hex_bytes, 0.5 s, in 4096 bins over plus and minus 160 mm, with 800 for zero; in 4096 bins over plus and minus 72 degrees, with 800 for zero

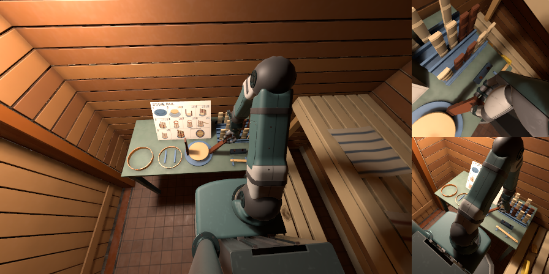R 128 766 457, -60 80 -6, 80 60 -3, 15, tips 14 32 124, 24 62 125, 6 62 125. Base. Head -4 58. Camera 1744, 0 85 53, 100 0 0

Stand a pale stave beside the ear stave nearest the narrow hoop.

7E768486F800800800D7B800800800800800800800800800800800800800800
